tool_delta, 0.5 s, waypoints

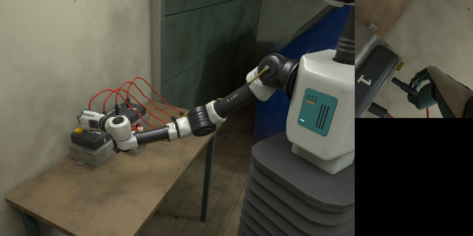R -354 547 1031, -31 9 95, -95 1 -31, 12, tips 15 31 124, 23 58 125, 6 58 125, -10 43 56, -22 42 51. Base. Camera 1567, 1 47 88, 100 -3 0

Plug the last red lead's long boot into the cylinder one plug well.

R517502500500499498488t500520493i498490497m499491496r500499500l500500500 B500500500
